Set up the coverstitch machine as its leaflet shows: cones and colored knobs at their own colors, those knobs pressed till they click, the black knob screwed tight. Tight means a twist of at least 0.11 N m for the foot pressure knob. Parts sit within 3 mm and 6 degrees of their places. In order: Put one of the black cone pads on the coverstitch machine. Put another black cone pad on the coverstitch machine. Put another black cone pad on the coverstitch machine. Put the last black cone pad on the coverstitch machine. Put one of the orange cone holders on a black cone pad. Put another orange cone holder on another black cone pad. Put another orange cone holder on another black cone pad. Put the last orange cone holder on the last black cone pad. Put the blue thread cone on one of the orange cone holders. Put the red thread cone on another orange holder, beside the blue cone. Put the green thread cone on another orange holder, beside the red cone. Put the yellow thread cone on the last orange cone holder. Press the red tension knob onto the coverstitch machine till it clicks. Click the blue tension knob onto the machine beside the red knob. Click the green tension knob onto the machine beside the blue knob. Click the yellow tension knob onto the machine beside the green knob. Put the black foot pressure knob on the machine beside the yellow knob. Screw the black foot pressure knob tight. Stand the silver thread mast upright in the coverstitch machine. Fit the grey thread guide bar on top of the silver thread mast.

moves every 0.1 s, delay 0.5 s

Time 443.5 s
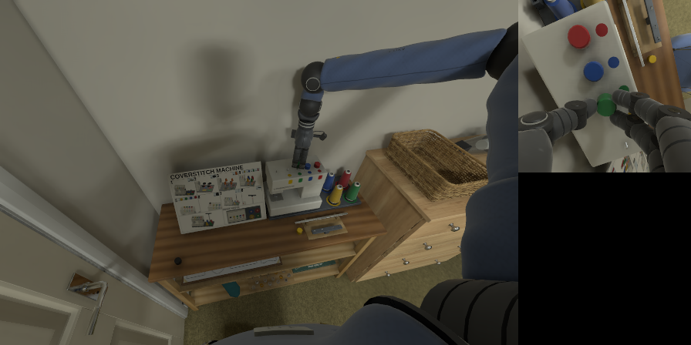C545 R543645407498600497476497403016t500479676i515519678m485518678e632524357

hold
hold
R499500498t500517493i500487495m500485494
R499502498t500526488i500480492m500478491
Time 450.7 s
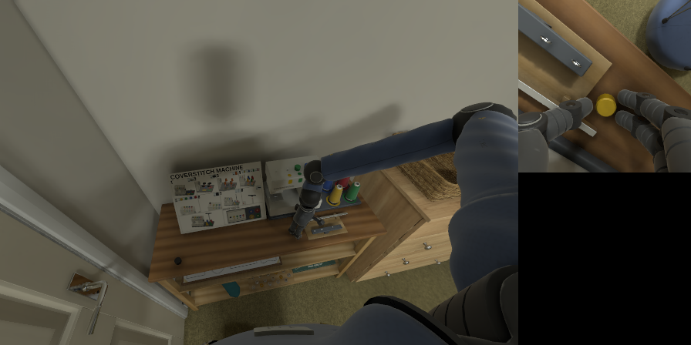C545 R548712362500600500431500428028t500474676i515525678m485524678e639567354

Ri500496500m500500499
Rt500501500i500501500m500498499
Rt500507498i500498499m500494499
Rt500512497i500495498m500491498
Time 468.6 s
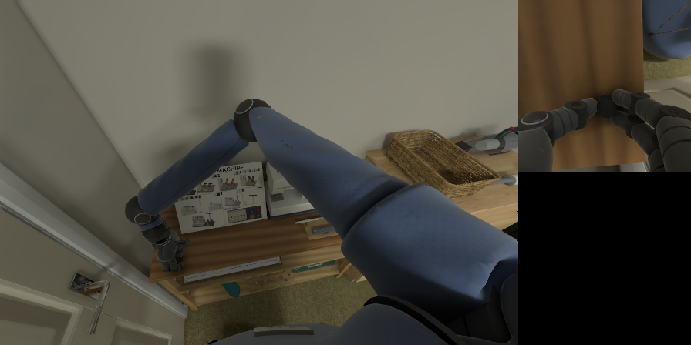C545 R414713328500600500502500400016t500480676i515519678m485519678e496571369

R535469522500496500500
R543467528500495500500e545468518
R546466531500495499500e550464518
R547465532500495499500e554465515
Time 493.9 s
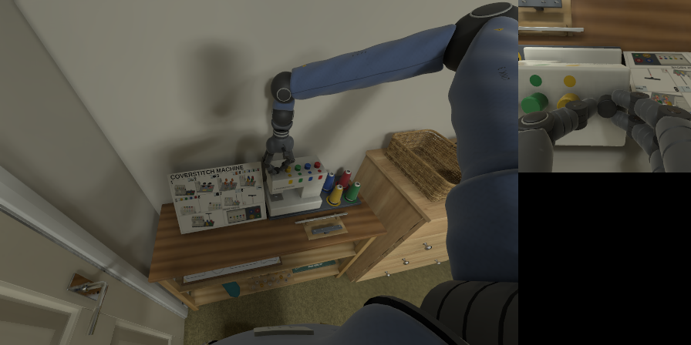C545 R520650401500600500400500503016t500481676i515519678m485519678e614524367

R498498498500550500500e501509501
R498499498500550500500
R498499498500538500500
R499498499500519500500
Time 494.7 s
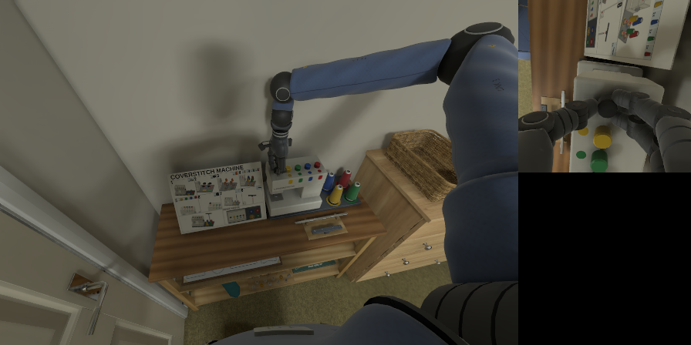C545 R519650401500600500487500599016t500481676i515519678m485520678e616531367

R499499498500497500500t500501500i500499500m500499500e500492499
R499499499500491500500t500498500i500501500m500501500e497486499
R500498499500481500500t500497500i500502500m500502500e496486499
R500498499500469500500t500497500i500503500m500503500
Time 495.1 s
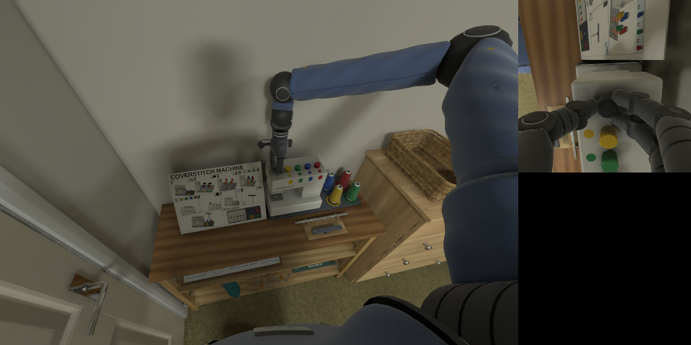C545 R519650401500600500491500600016t500481676i515519678m485520678e616532368

R500498499500459500500e499493499
R500499499500453500500i500502500m500501500
R500499499501453500500t500499500e498492499
R500498500501455500500t500499500
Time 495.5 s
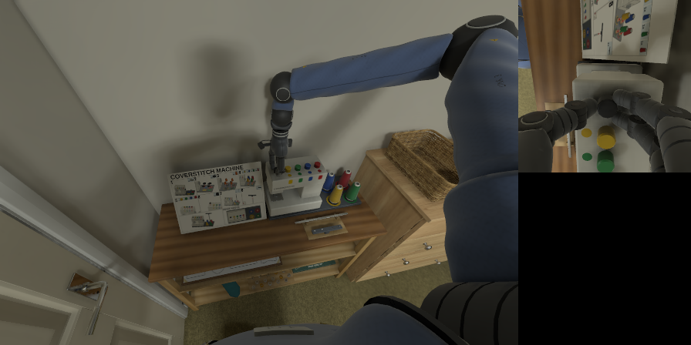C545 R519650401500600500481500598019t500479676i515520678m485521678e615528367

R500498500500455500500t500499500e500501500
R499498500500453500500t500499500
R499499500500452500500
R499498500500451500500e495491500
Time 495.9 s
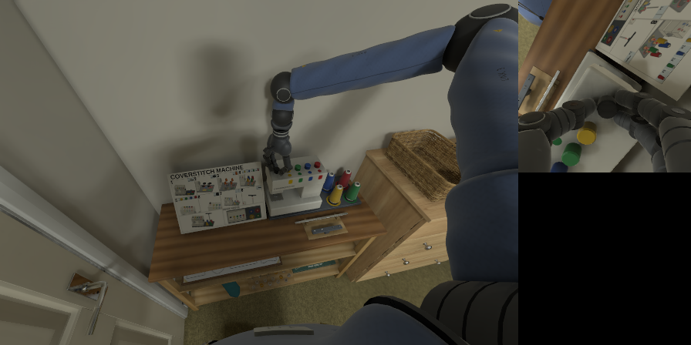C545 R520650401500600500428500569024t500477676i515523678m485523678e613523367

R499499500501451499500
R499498501501451500500e494490500
R499499500500451500500
R499498500500450500500e494491500
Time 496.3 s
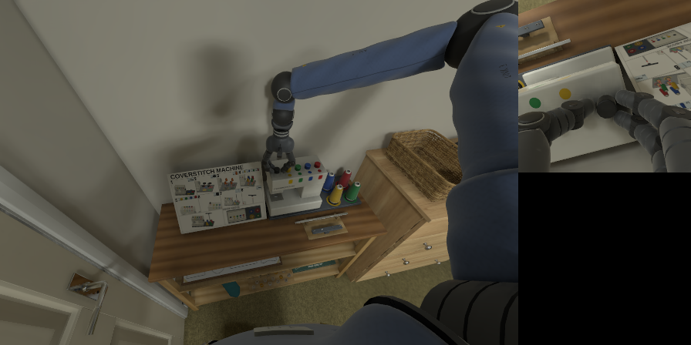C545 R520649401500600500400500507025t500475676i515524678m485523678e613521367

R499499499501450500500
R498498499501451500500e493490500
R498498499500451500500
R497498499500451500500e491489500
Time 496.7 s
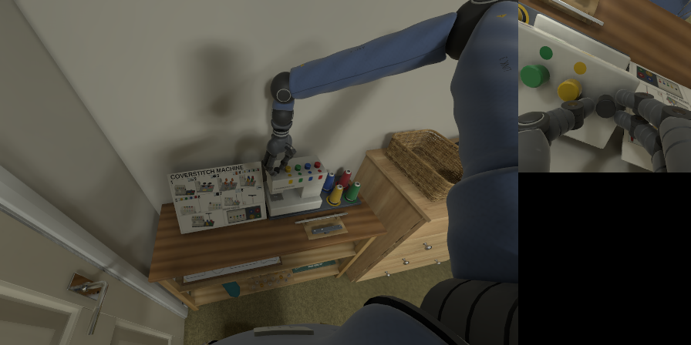C545 R520650402500600500421500439025t500476676i515524678m485523678e611517367

R498499498501451500500
R498498498501451500500
R498498498500454500500e491490500
R499499499500471499500
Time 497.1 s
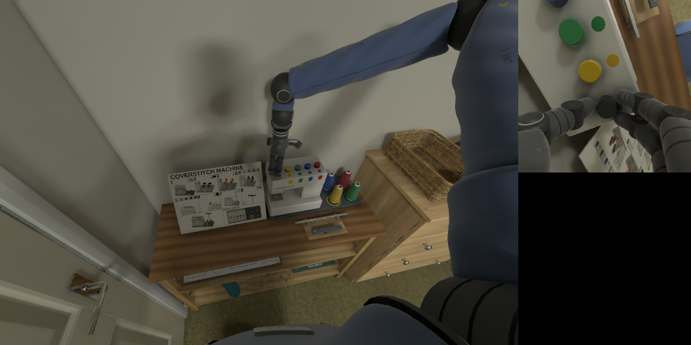C545 R519650402500600500482500402025t500475676i515524678m485523678e608513366

hold
R499498499500499500500
R500498498
Rt500503500i500496500m500496500
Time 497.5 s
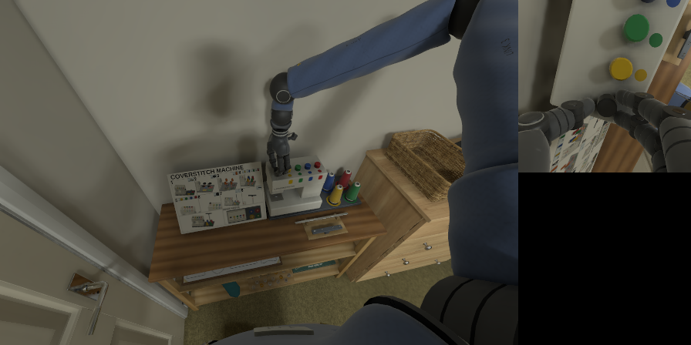C545 R519650402500600500559500419025t500475676i515524678m485523678e604506366

R500499499500503500500t500504500i500495500m500495500e505508501
R499498499500507500500t500504500i500495500m500495500e507514502
R499499499500516500500t500504500i500496500m500499500
R500499499501525500500t500502499i500498499m500498499
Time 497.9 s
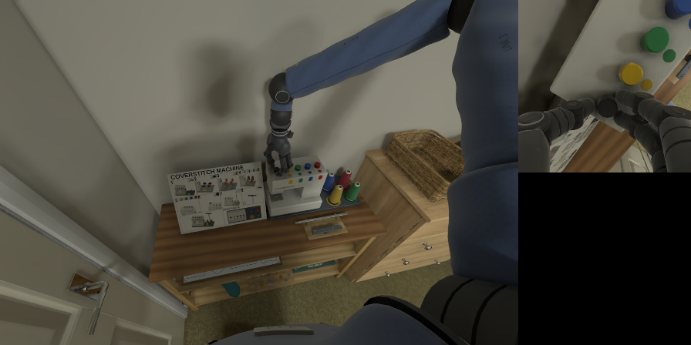C545 R519650402500600500566500425025t500475676i515524678m485523678e603505366

R500499499501536500500t500505498i500496498m500495498e506511501
R500499499500544500500t500509496i500493497m500491497
R500498499500548500500e509513501
R501498499500549500500t500509497i500493498m500491497
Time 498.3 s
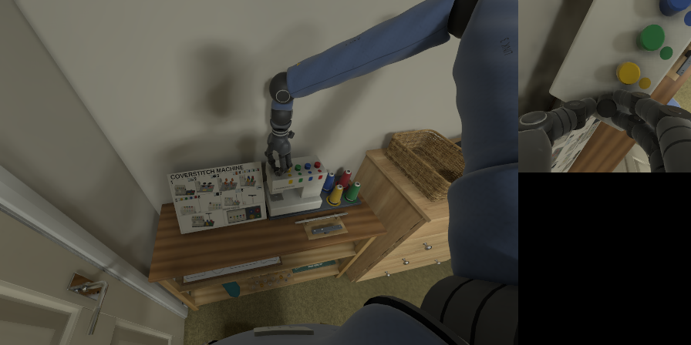C545 R519650402500600500556500417018t500479677i515519678m485520678e605508366

R501498498500549500500e507513501
R500498498500550500500
R500498498500550500500e506512501
R500498498500549500500
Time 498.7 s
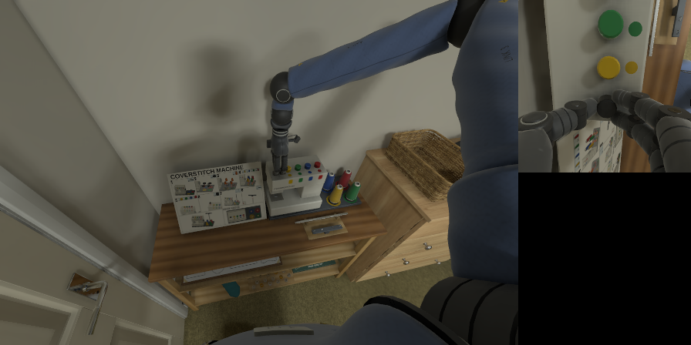C545 R520650402500600500499500400016t500480676i515519678m485519678e608512366

R500498497500549500500e507511500
R500499497500549500500
R500498497500549500500e506511500
R500498497500549500500
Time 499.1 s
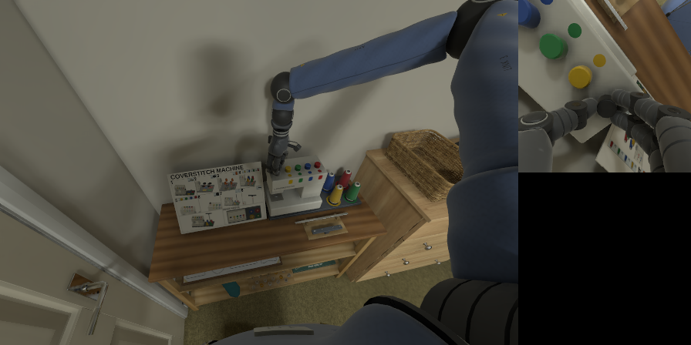C545 R520650402500600500439500421016t500480676i515518678m485519678e611516367

R499498497500549500500e504512501
R499499497499549500500
R499498497500549501500e504510500
R499498497500549500500
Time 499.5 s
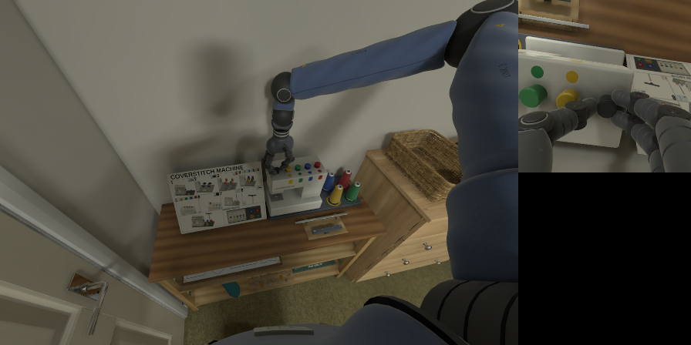C545 R520650402500600500402500481016t500480676i515518678m485519678e613521367

R498498497500549500500e502510501
R498499498500549500500
R498498498500548500500e501509501
R499498498500533500500
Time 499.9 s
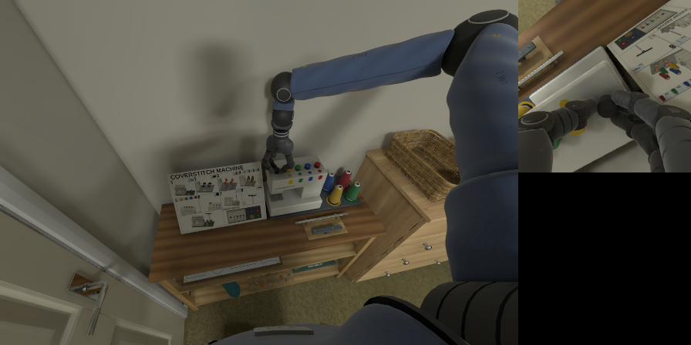C545 R520650401500600500420500559016t500480676i515519678m485519678e615526367

R499498498500513500500
hold
hold
R499498498500498500500t500505498i500495498m500495498
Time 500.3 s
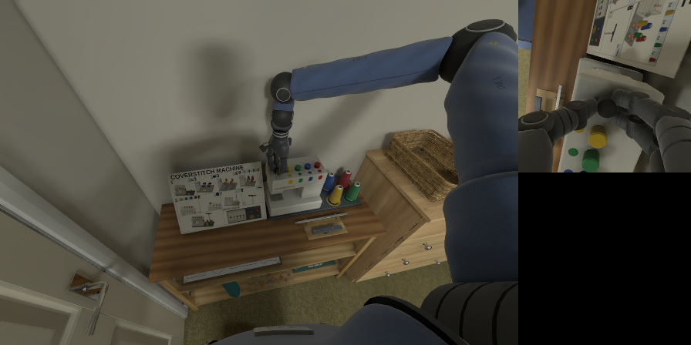C545 R520650401500600500471500596016t500481676i515519678m485519678e615529367

R499498498500494500500t500501500i500499500m500499500
R500498498500485500500t500499500i500501500m500501500
R500498499500475500500t500497500i500502500m500502500
R500499499500463500500t500497500i500502500m500503500e500493499
R500499499501455500500
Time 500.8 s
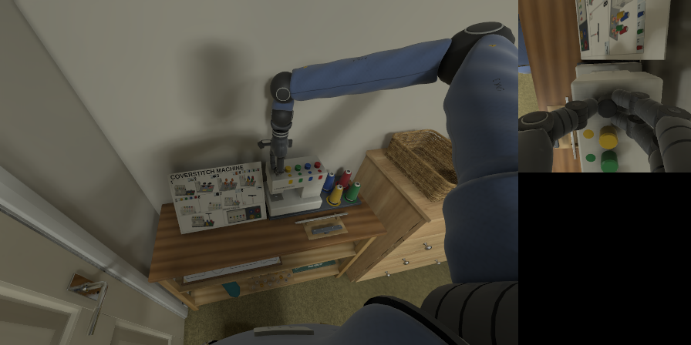C545 R520650401500600500491500600016t500480676i515519678m485519678e616530367

R500498499501451500500
R500498500500451500500i500501500e496493500
R500499500500451499500t500499500
R499498500500451500500
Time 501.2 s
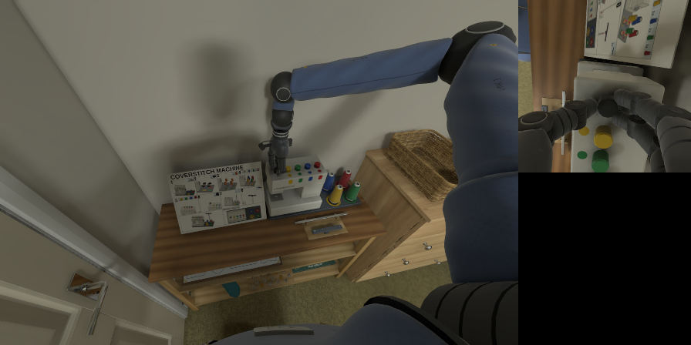C545 R520650401500600500464500593021t500478676i515522679m485521678e615529367

R499499500500451500500e496492500
R499498500501450500500t500499501
R499498500501450500500t500498501
R499499500500451500500e495492500
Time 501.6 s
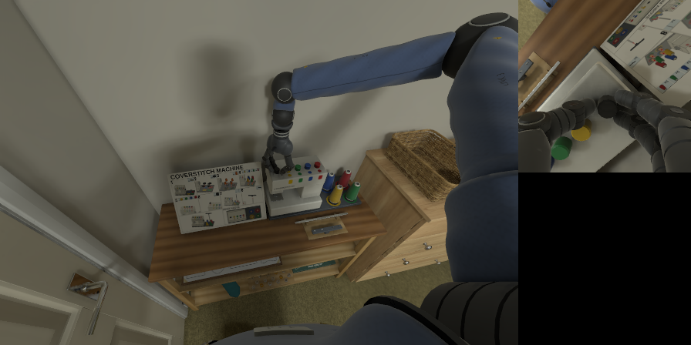C545 R520650401500600500411500546023t500477676i515523679m485523678e614525367

R500499501500451499500
R499498500501451500500t500499500e493490500
R498499499501451500500
R498498499500451500500
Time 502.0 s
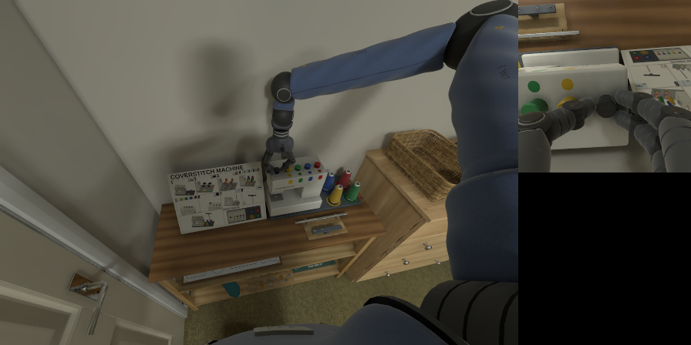C545 R520650402500600500403500475024t500477676i515523679m485523678e613521367

R498498499500451500500e493490500
R498498499501451500500
R498498498501450500500
R498498498500450500500e492490500
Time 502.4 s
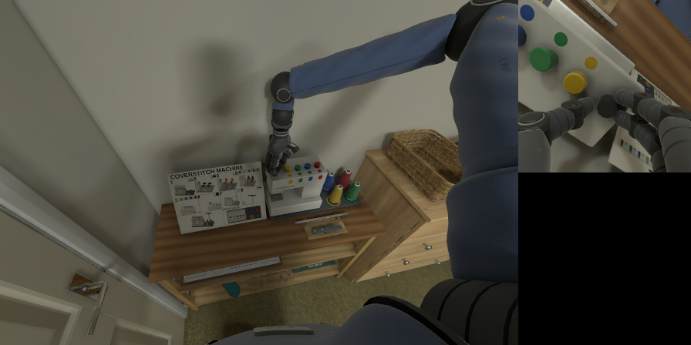C545 R520650402500600500437500422026t500475677i515523679m485523678e611517367

R498499498500452500500
R498498499501468500500
R499498499501487500500
hold
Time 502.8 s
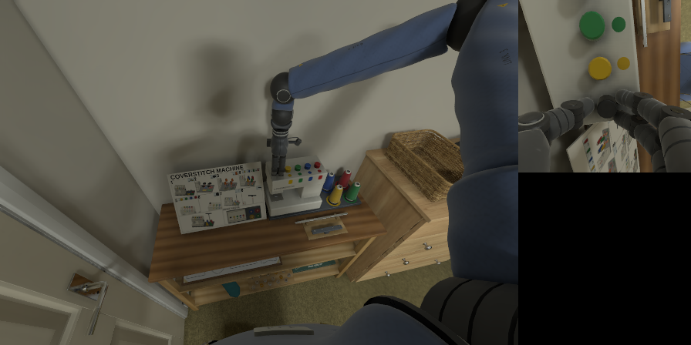C545 R519650402500600500515500401026t500475677i515523679m485523678e607511366

hold
R499499499500503500500t500503500i500496500m500497500
R498499499500507500500t500506500i500494500m500494500e505513502
R499499499500516500500e509522503
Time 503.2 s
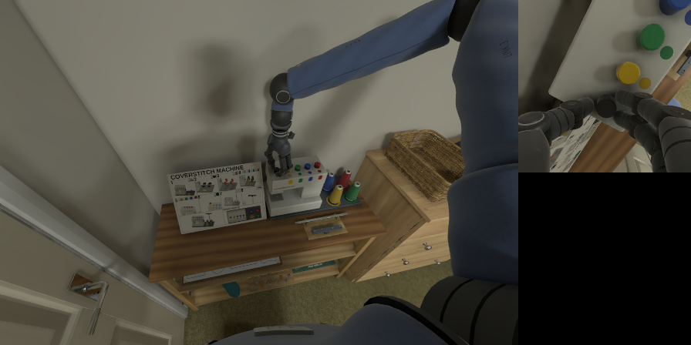C545 R519650402500600500564500423026t500475677i515523679m485523678e605508366

R500499499500525500500t500501499i500498499m500499499
R500499499500536500500t500503498i500496498m500497498
R499498499500545500500t500508496i500494497m500494497
R499498498500549500500t500510496i500493497m500491497e506513501
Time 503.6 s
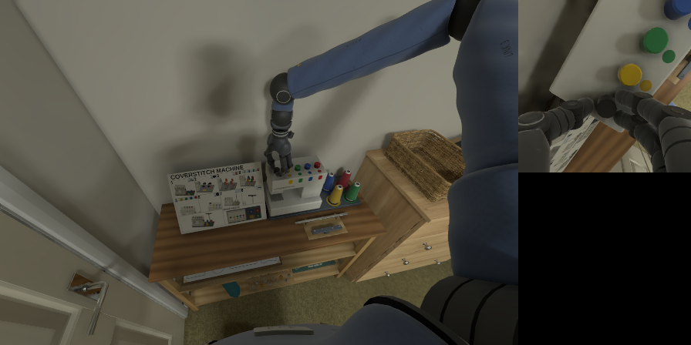C545 R519650402500600500565501424025t500475677i515522679m485523678e605508366

R500498498500549500500t500509497
R500498498500549500500e504511501
R500498498499549500500
R499498498500549500500i500494498
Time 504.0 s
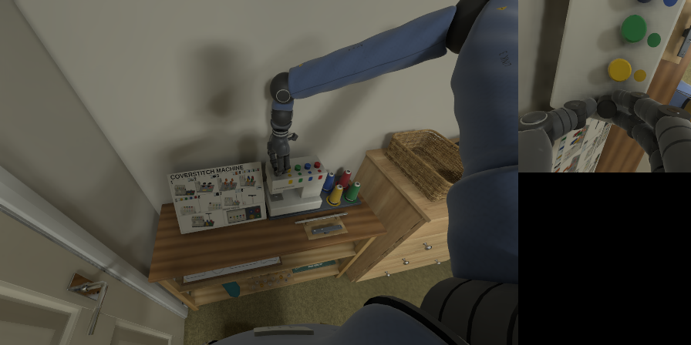C545 R519650402500600500534500406018t500479676i515519678m485521678e609515367

R500498498500547500500e504508500
R499498498500545500500e500500500
R499498498500545500500
R499498498500546500500e505509500
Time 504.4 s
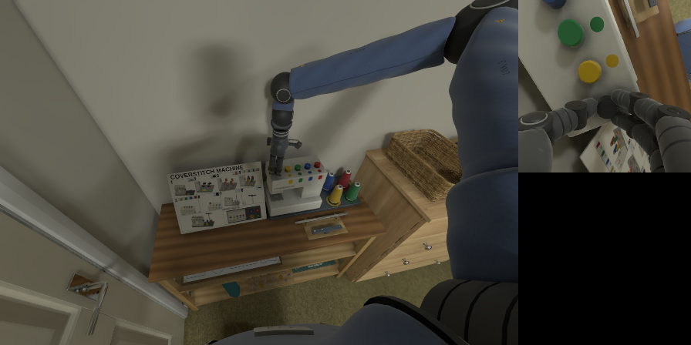C545 R520650402500600500463500407016t500480676i515518677m485519678e611519367

R499498498500548500500
R499498498500549500500e505510500
R499498498500549500500
R499498497500549500500e505510500
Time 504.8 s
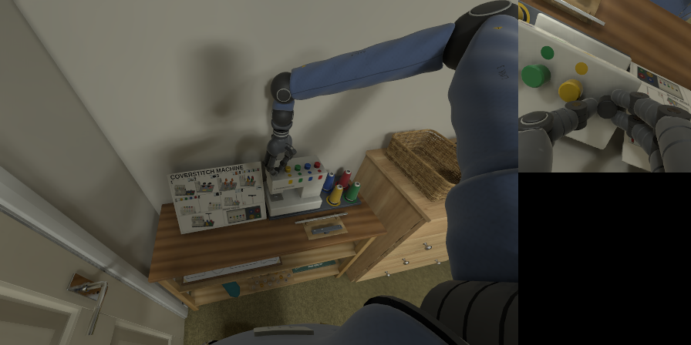C545 R520650402500600500408500460016t500480676i515518678m485519678e613523367

R498498498500549500500
R498498498500549500500e505510500
R498498498500549500500
R498498498500549500500e503509500
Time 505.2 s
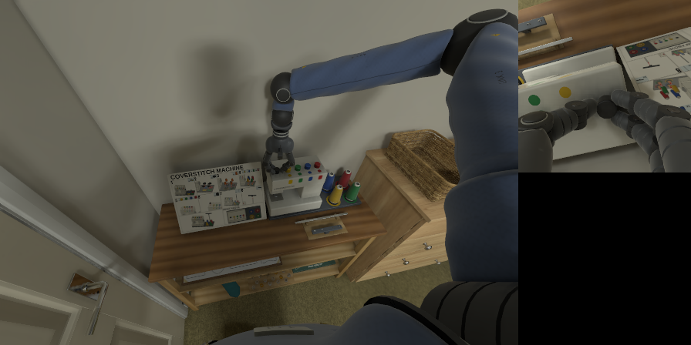C545 R520650401500600500402500521016t500480676i515518678m485519678e614525367

R498498498500538500500
R499498498500519500500
hold
hold
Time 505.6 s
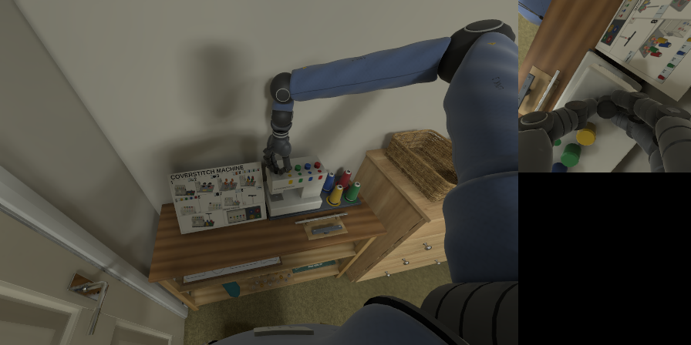C545 R520650401500600500441500581016t500480676i515518678m485519678e615530367

R500498498501498500500t500506498i500495499m500494498e501496499
R500497498501494500500t500502499i500498499m500498499e498489499
R500497498500485500500t500499500i500501500m500501500e496484499
R500497498500475500500t500498500i500502500m500502500
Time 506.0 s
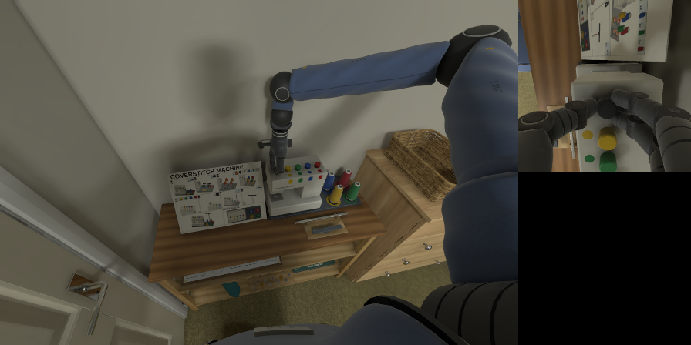C545 R519650401500600499490501600016t500480676i515518678m485519678e616532367

R500498499500464500500t500497500i500502500m500503500e499491499
R501498499500455500500i500501499
R500498500500452500500t500499500e498491499
R500499500501451500500
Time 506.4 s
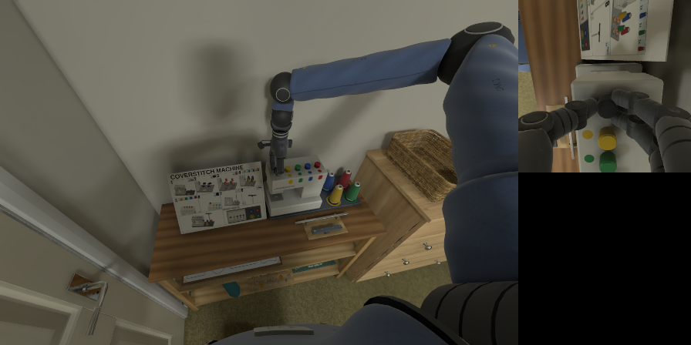C545 R519650401500600500487500599016t500480676i515518678m485520678e615529367

R500498500501451500500
R499498499500453500500i500501500
R499498500500456499500t500499500i500502500
R499499500500455499500
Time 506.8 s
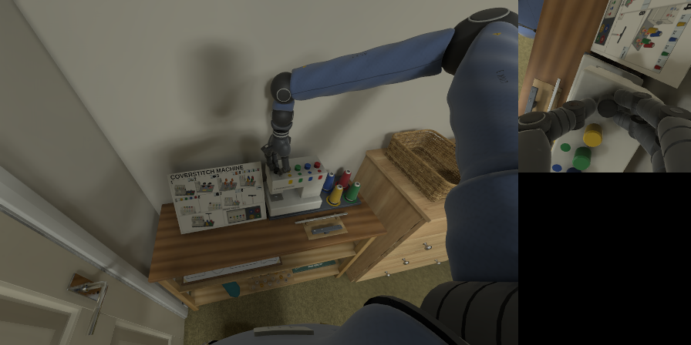C545 R520650401500600500441500581022t500477676i515522678m485523678e614524367

R499499500500453500500t500498501i500501501
R499498500500451500500e497493500
R499498501501451500500
R499499500501451500500e496490499
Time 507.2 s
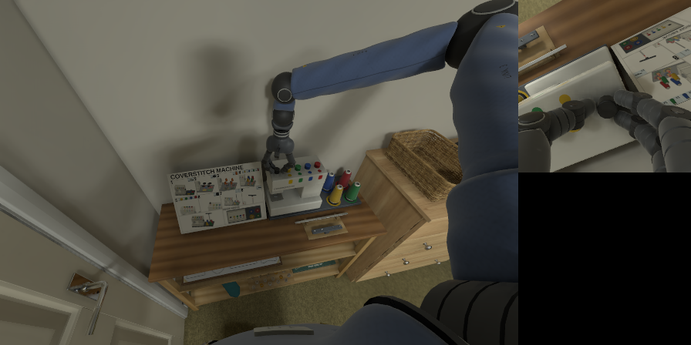C545 R520650401500600500402500522023t500477676i515521677m485523678e613521367

R499499499500451500500
R498498500500450500500e493490500
R498498499500450500500
R498498499501451500500e492490500
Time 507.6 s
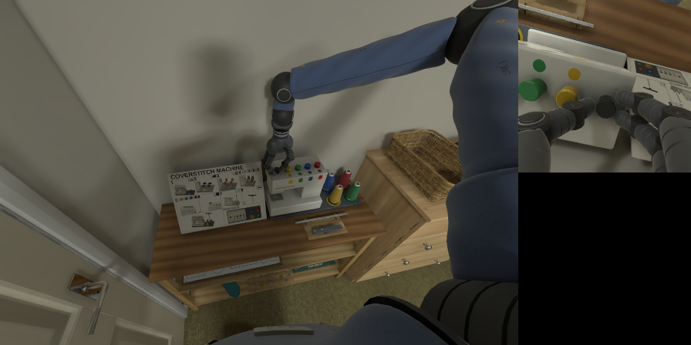C545 R520650402500600500416500446025t500476677i515523678m485523678e611518367

R498498499501451500500
R498498498500451500500e492490500
R498499498500451500500
R498498499501462500500
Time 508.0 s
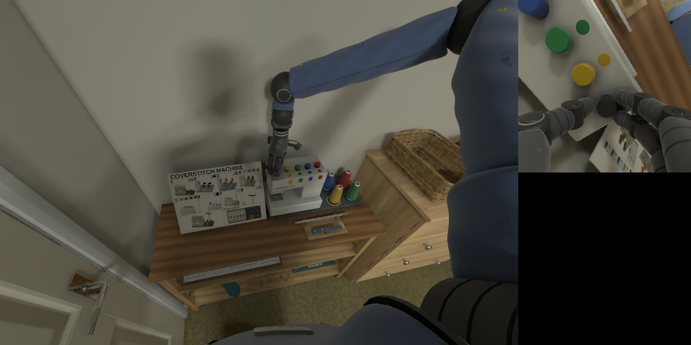C545 R520650402500600500465500406026t500475677i515523678m485523678e609514366

R499499498501481500500
R499498498500495500500
hold
hold
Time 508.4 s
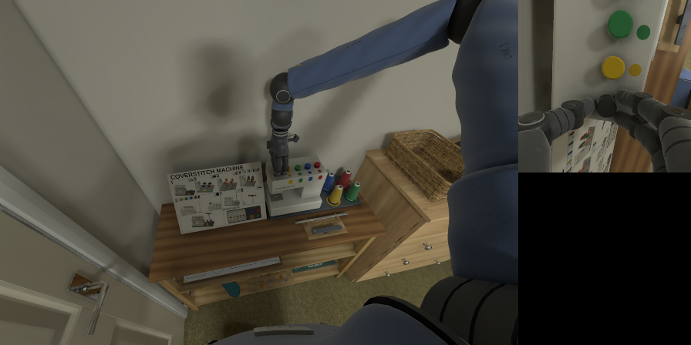C545 R519650402500600500536500407026t500475677i515523678m485523678e605509366

R499499499500503500500t500506500i500494500m500495500
R499499499500507500500e503511502
R500499499500516500500t500506500i500494500m500495500
R500499499500525500500t500502499i500497499m500499500
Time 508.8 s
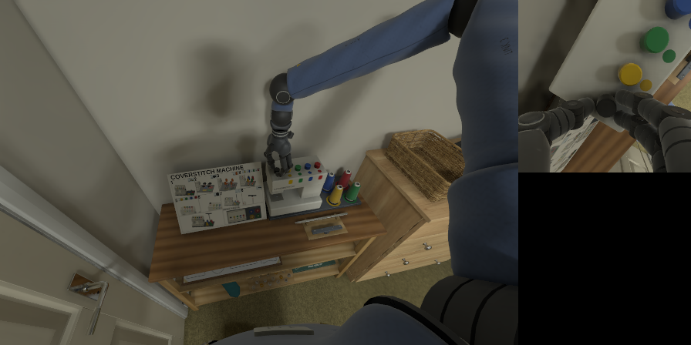C545 R519650402500600500566500425026t500475677i515523678m485523678e604507366

R500499500500536500500t500506497i500495498m500497498
R501499499500545500500t500510495i500492496m500494497e507512501
R500499499500549500500t500510496m500492497
R500498498500549499500t500510496i500492497
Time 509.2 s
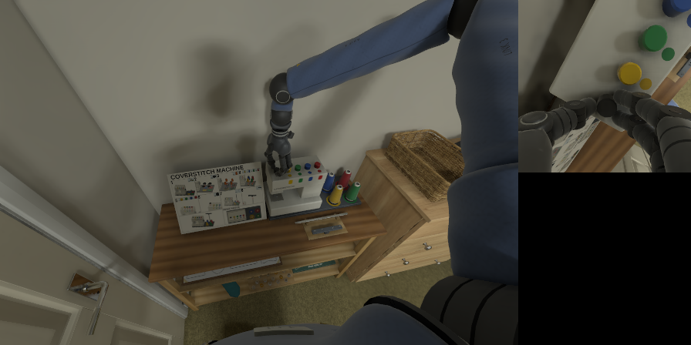C545 R519650402500600500563500422019t500479677i515520679m485520678e605508366

R500498498500549500500e506513501
R500498498500549500500
R500498498500549500500
R500498498500549500500e505513501
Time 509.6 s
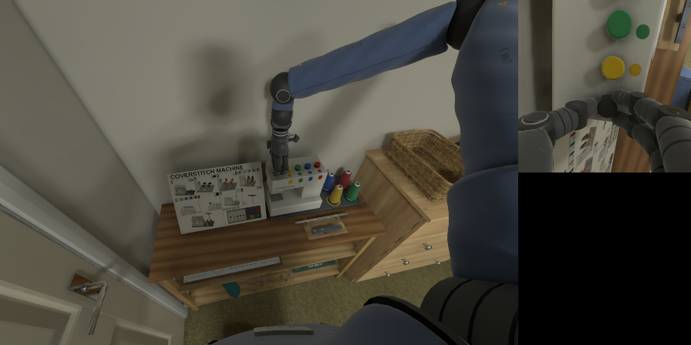C545 R519650402499600500517500401016t500480676i515519678m485520678e608512366

R500498497500549500500
R499498497500549500500e506510500
R499498497500549500500
R499498497500549500500e503511501
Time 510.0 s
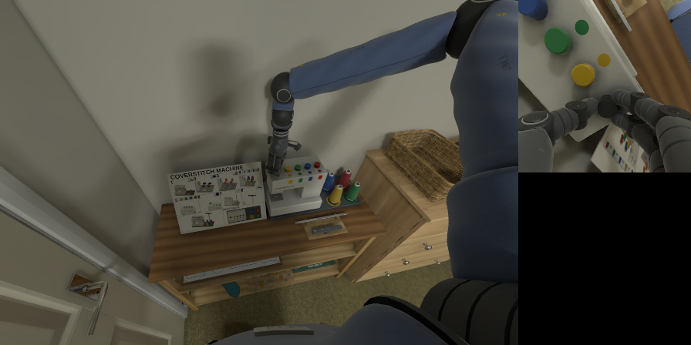C545 R520650402500600500447500415016t500481676i515518678m485519677e611517367

R499498497500549500500
R499498497500549500500e505510500
R498498498500549500500
R498498498500549500500e502510501
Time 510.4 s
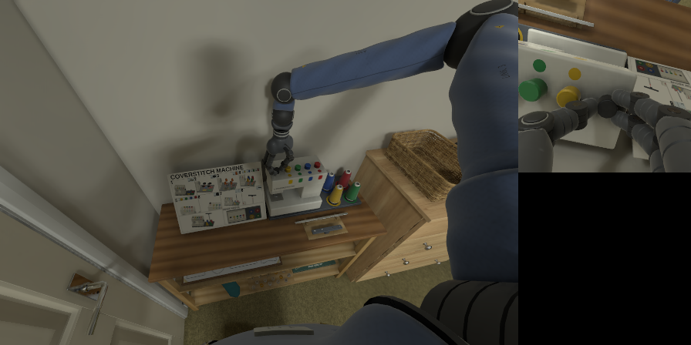C545 R520650402500600500402500481016t500481676i515519678m485519678e613523367

R498498498500549500500
R498498498500549501500e503510500
R498498498500548501500
R498498498500533500500
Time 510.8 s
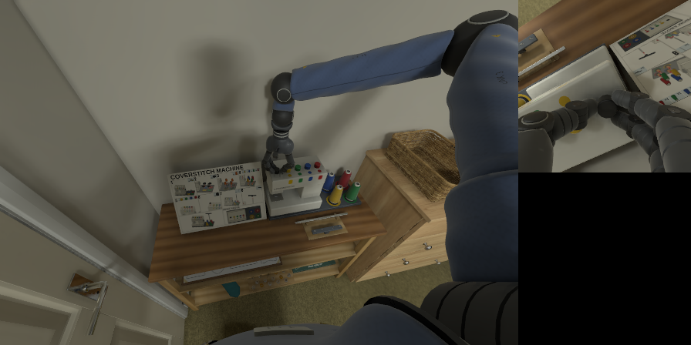C545 R520650401500600500410500543016t500481676i515518678m485519678e615526367

R499498499500514500500
Rt500508497i500493498
R499498498t500507498i500495498m500495498
Rt500506498
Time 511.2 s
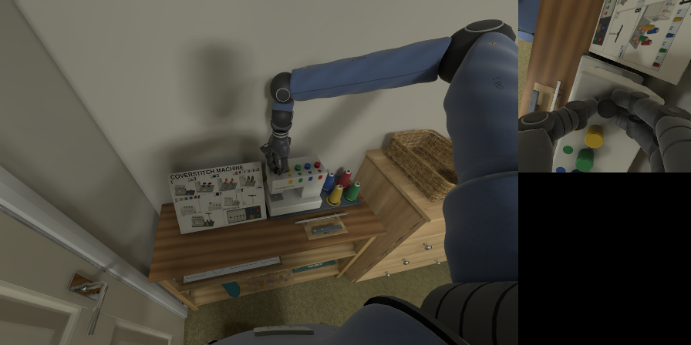C545 R520650401500600500470500595016t500481676i515518678m485519678e616530367

R499498498500498500500t500503499i500498499m500498499
R499498498500496500500t500499500i500501500m500501500
R500498498500488500500t500498500i500501500m500501500
R500498499500478499500t500497500i500502500m500503500e499495500
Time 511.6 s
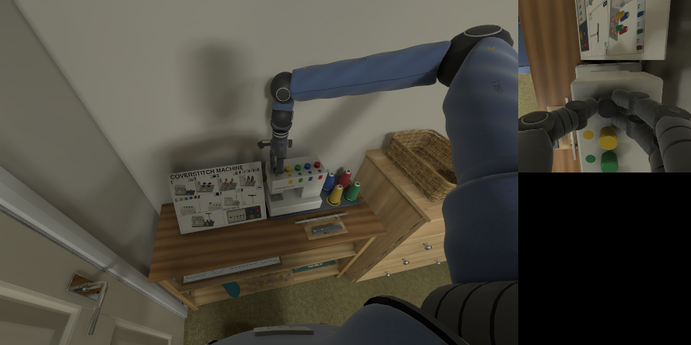C545 R519650401500600500491500600016t500480676i515519678m485519678e616531367

R500498499500466499500m500502500
R499498499500456500500e500492499
R500499499500451500500
R500498500501451500500i500501500
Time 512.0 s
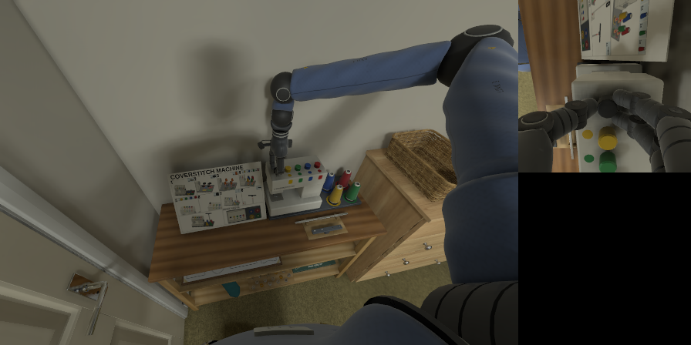C545 R519650401500600500482500598019t500479676i515521678m485521678e616531367

R500499500501451500500t500499500i500502500e498491499
R500498500500451500500
R499498500500451499500t500499500
R499499500500450499500t500499500m500501500e495493501
